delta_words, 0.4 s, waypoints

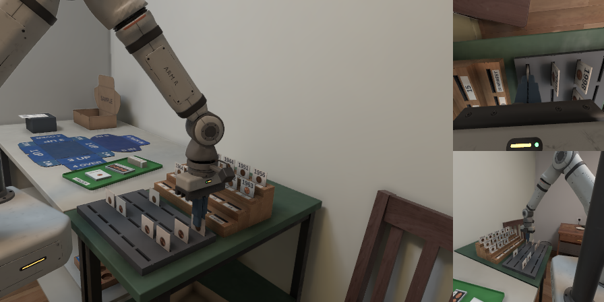R -37 368 661, 0 100 0, -71 0 -70, 0. Base. Camera 1238, 2 28 96, 100 -8 0

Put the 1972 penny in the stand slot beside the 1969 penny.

R right 1 up 28 away 2 ccw 4 close 1 B500500500
